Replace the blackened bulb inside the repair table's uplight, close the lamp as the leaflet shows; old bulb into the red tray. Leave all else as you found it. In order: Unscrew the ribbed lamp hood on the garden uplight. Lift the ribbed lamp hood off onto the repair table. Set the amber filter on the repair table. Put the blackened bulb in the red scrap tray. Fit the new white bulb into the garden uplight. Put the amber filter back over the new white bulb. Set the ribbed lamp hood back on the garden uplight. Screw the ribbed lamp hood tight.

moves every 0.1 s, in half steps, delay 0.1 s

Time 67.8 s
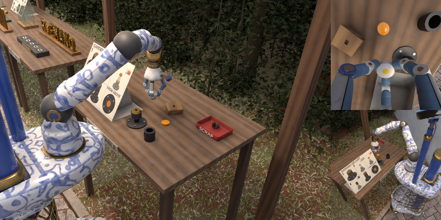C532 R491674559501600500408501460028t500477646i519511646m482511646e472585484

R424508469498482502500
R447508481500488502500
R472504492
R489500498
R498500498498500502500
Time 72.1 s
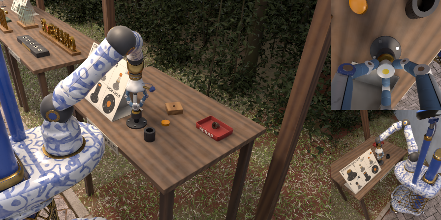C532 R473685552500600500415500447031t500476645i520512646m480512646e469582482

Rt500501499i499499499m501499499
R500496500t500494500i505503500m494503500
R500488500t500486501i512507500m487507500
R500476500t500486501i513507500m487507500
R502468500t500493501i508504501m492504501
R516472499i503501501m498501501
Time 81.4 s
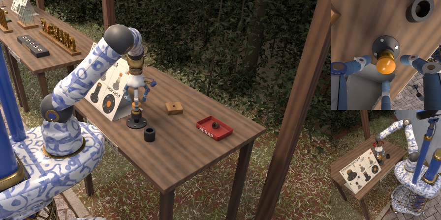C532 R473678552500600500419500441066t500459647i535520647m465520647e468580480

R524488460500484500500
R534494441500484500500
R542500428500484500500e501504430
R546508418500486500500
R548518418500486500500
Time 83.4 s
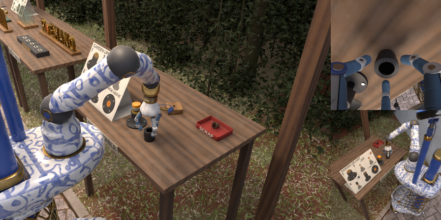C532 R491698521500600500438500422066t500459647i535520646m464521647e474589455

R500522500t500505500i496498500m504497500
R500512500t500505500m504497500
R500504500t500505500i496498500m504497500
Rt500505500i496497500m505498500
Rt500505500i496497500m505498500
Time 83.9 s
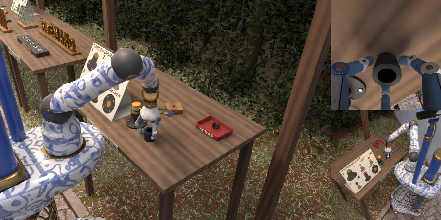C532 R491702521500600500438500422056t500465647i531518647m469518647e476591457

Rt500505500i496497500m505498500
Rt500505500i496498500m501500500
Rt500501500i499500500m501499500
Rt500508497i489494496m512493496
R500496500500498500500t500516493i479488490m523487490
R500490500500494500500t500522491i472484486m529483485
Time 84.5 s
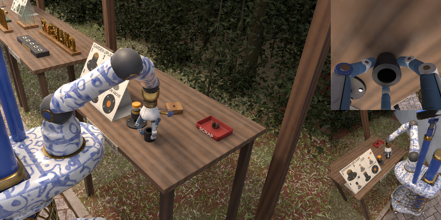C532 R491702521500600500437500422048t500470647i528516647m472516647e476591457

R500476500500490500500
R500460500500488500500m528485486
R496430509500486500500e476476485
R490406519500486500500e469468488
R479404535500488500500e472468504
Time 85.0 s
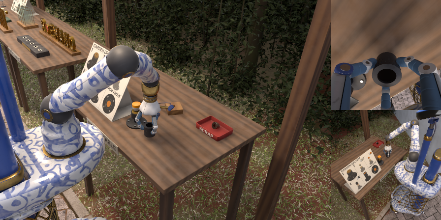C532 R491693521500600500445500417045t500472646i527516646m473516646e473587454

R472416549498488500500
R467430563498486500500
R462444570500486502500
R460458572500488502500
R462468570500488500500
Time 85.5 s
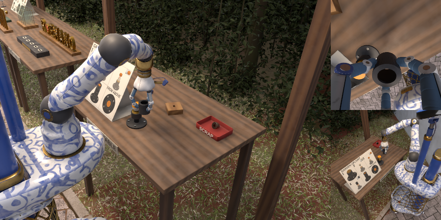C532 R483672535500600500455500410045t500472646i527516646m473516646e468581460

R465480565500486500500
R469488556500486500500
R476496540500490500500
R485500526502494500500
R492504512502496502500
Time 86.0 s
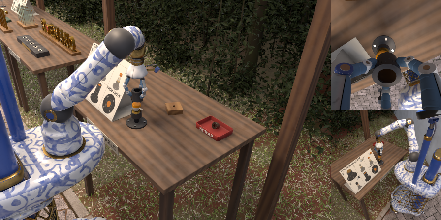C532 R474667551500600499466500406045t500472646i527516646m473516646e469581474

R499508504
hold
hold
hold
R498510498
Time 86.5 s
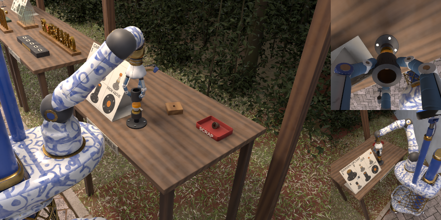C532 R473668553500600500468500405045t500472646i527516646m473516646e470582475

R498522498
R498524498
R498520498
R500522498
R500524500
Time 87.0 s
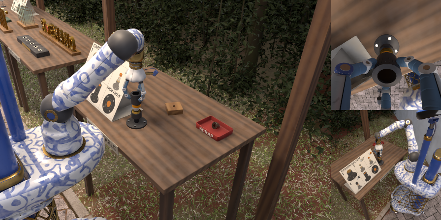C532 R473673552500600500468500405045t500472646i527516646m473516646e471583475

R500528502
R498530500
R498528500
R500524498
R500518500
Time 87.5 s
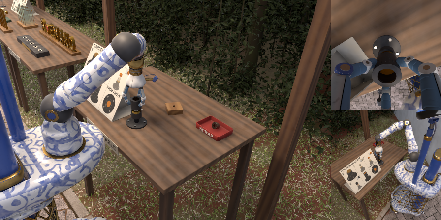C532 R473680552500600500467500405045t500472646i527516646m473516646e473586478

R500512500
R500506500
Ri473486487m528486486
hold
hold
R500500498500524500500
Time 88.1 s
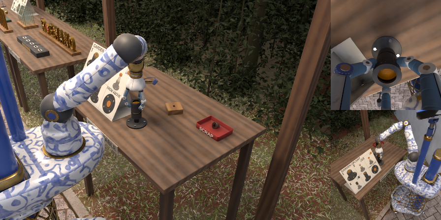C532 R473683552500600500468500405045t500472646i527516646m473516646e474587478

R502500498498550498500
R502500498498578498500e478480513
R502500498498600500500
R502500498500610500500
R500500498498612500500
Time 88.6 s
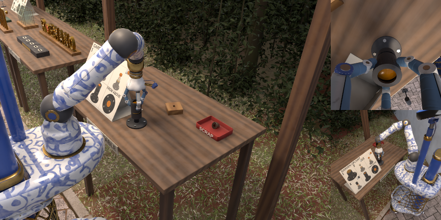C532 R473683552500600500424500435045t500472646i528516646m473516646e470583481

R500500498498612500500
R500500498498612500500
R500500498498612500500
R498502498498612500500
R498502498498612500500t500519492i472487487
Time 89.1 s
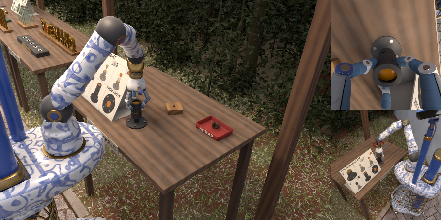C532 R473683552500600500406500533045t500472646i528516646m473516646e460575486

R498500500498612500500e476488520
R498502500498612500500
R498502500498612500500
R498502500498612500500
R498502502498610500500
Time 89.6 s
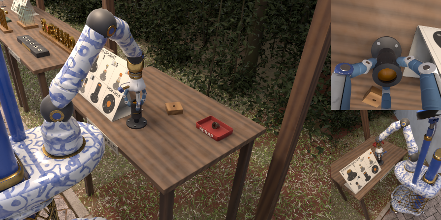C532 R473683551500600500491500600045t500472646i528516646m474516646e450570493

R498502502498612500500
R498502502500612500500t500515494i478490491m521489491
R500502502500612500500t500505498i492497498m508496498
R500502502498604500500t500499500i501500500m500501500
R500502502498566500500t500499500i501501500m499501500
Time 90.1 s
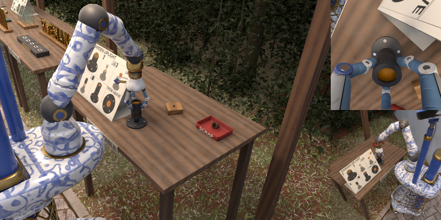C532 R473683552500600500581500559047t500470646i529515646m473516646e444568497

Rt500499500i501501500m499501500
Rt500499500i501502500m498501500
Rt500494500i504504500m495503500
Rt500492500i505504500m494503500
Rt500493500i503502500m496502500
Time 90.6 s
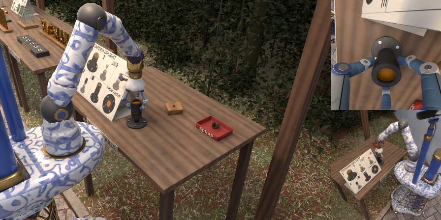C532 R473684552500600500591500542056t500466646i532518646m469519646e443568498

Rt500497500
R500500500500470500500e510502490
R498498500502426500500
R500496498502400500500
R500494498500394500500
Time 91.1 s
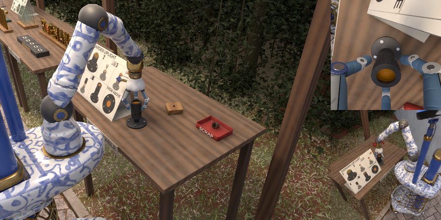C532 R472684552500600500577500564063t500461646i534520646m466520646e445569496

R500496500500394502500
R500496500500394502500
R500498500502394500500
R500498500502394500500
R502500500500394500500e533512481
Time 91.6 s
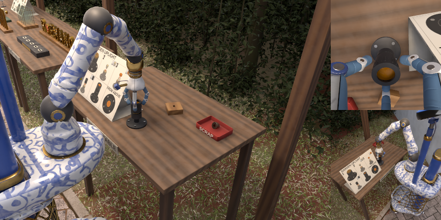C532 R472683552500600500490500599063t500461646i534520646m466520646e450570492

R502500500500394500500
R502500502502394502500
R500498502502394502500
R500498500502394500500
R500500500502394500500
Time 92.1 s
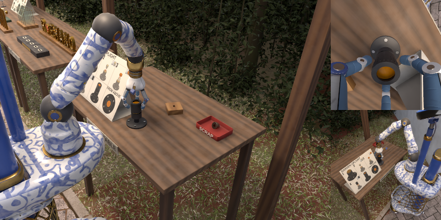C532 R473683552500600500411500546063t500461646i534520646m466520646e458574487

R500500500500394500500
R500500502500394500500t500501500i499500500m500499500
R498500502502394500500t500505500i496498500m504497500e537530480
R498500502502394500500
R500500500502394500500t500505500i496498500m504498500
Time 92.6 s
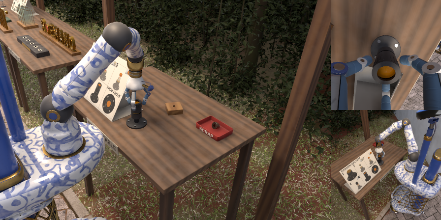C532 R473683552500600500413500451061t500462646i533519646m467519646e467580482

R498500500502396500500t500504500i496498500m504498500
R498498500502426500500t500504500i496497500m504498500
R500498500500468500500t500504500i500499500m504498500
Rt500504500i501499500m504498500
Rt500501500i498497499m502499500
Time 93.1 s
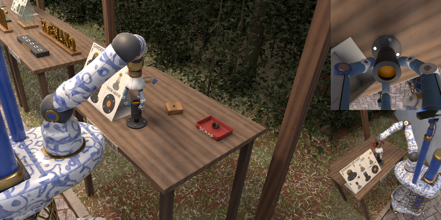C532 R473682552500600500467500405050t500469647i530518647m473516646e474586478

R500500500t500509497i485491495m512493496
R502502500500516500500t500517493i475486489m522487489
R502502500500540500500t500522491i471483486m527484486
R504502499500570500500m526485486
R504502499498594500500e476476513
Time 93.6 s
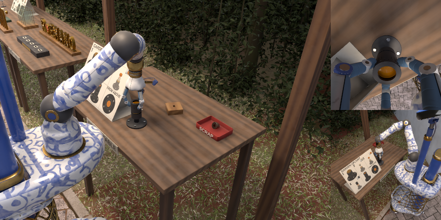C532 R473683552500600500449500414045t500471646i528517646m474515646e472585479

R504504499498608500500
R503504497498612500500
R503502497498612500500
R502504498498612500500
R502504498498612500500
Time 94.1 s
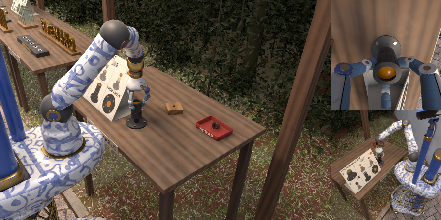C532 R473683552500600500400500496045t500471646i528518646m474515646e464578484

R501504496498612500500
R499504496498612500500e471484519
R499504496498612500500
R500504498498612500500
R498504498498612500500
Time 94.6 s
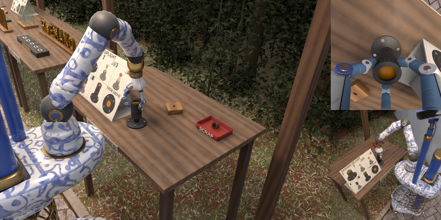C532 R473683552500600501446500584045t500471646i528517646m475515646e455572489

R498504498498612500500
R498504498498612500500
R498504500498612500500
R498504500498612500500t500518493i475485489m523487489
R498504500500612500500t500509497i488493496m511494496e485498514
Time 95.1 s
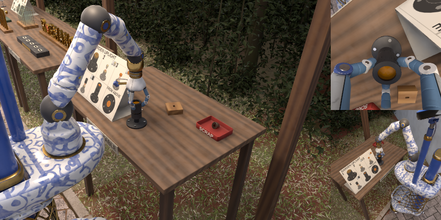C532 R473683552500600500545500589045t500471646i528517646m475515646e447569494

R498506502500612500500t500500499i500501500m500500501
R498506502500580500500t500499500i501501500m499501500
R498504502500534500500t500499500i501501500m499501500
R500502500500508500500t500499500i502501500m499501499
R500502500t500497500i503502500m498502500
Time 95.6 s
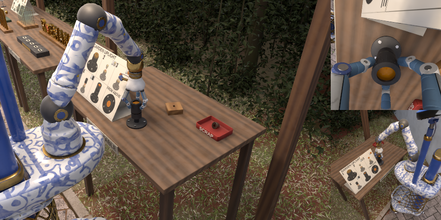C532 R473683552500600500591500542050t500468646i529518646m472516646e444568497

Rt500493500i504502500m494504500
hold
R500498500500498500500t500496500m496502500
R498498498500468500500
R498498498500426500500
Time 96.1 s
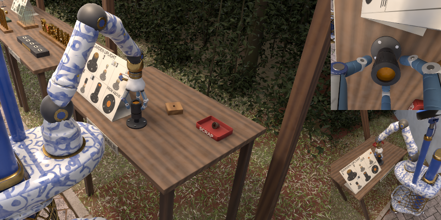C532 R473683552500600500589500545062t500461646i533520646m467520646e444569497

R498498500500400502500
R498498500500394502500
R500498500500394500500
R500498498502394500500
R502500500502394502500e528510480
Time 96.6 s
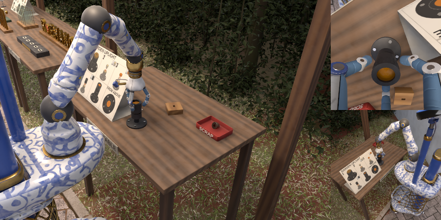C532 R472683552500600500519500598062t500461646i533520646m467520646e448569494

R502500500500394502500
R502500502500394500500
R500500500502394500500
R500500500502394500500
R500500500502394500500e534518478
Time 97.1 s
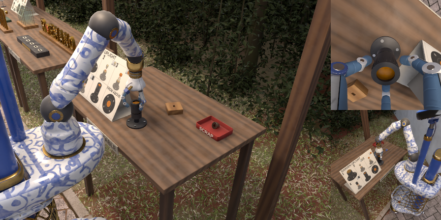C532 R473683552500600500429500570062t500461646i533520646m467520646e455572489

R500498502502394500500
R500498502500394500500
R500500500500394500500
R498500502502394502500i500499500
R500500502502394502500t500504500i496497500m503498500
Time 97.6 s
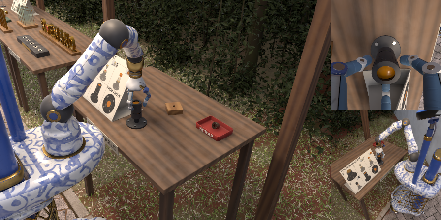C532 R473683552500600500402500479062t500461646i533520646m467520646e463577484

R500500500502394500500
R498500500502394500500t500504500
R498500500502396500500t500504500i496498500m503498500
R500500500500426500500t500504500i501500500m503498500
R500500500500468500500t500504500i501500500m503498500
